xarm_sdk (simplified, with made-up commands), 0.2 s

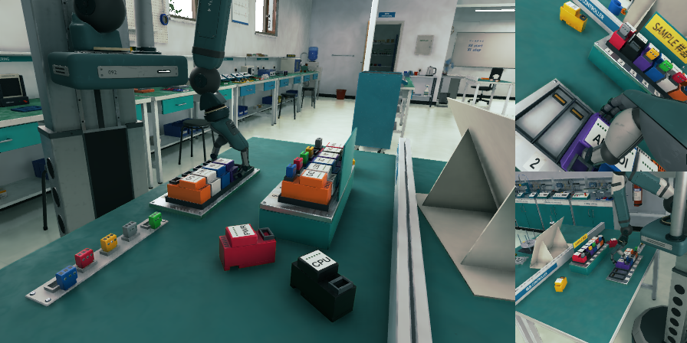R 300 194 835, -32 -5 -95, 87 38 -31, 57, tips 14 8 123, 21 80 125, 4 80 124. Base. Camera 944 -352 1128, -65 68 -34, 71 70 3
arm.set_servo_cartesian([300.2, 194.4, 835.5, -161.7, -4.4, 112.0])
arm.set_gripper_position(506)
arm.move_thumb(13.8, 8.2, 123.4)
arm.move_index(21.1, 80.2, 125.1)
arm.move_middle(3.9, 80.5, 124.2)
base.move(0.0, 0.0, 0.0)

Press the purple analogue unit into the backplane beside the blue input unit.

arm.set_servo_cartesian([299.2, 192.6, 837.4, -162.0, -4.4, 112.0])
arm.set_gripper_position(549)
arm.move_thumb(13.8, 4.2, 123.4)
arm.move_index(21.1, 83.3, 125.1)
arm.move_middle(3.9, 83.5, 124.2)
base.move(-0.1, 0.0, 0.0)
